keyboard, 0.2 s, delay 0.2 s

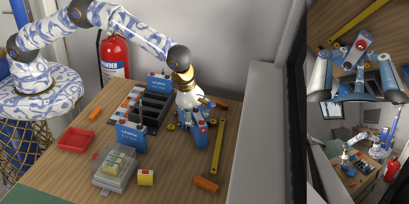R 142 601 688, 28 96 5, -94 29 -17, 21, tips 0 -28 146, 5 13 139, -6 13 140. Base. Camera 692, 0 61 80, 100 0 0

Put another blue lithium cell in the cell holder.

> a7 r24 w9 q3 x15
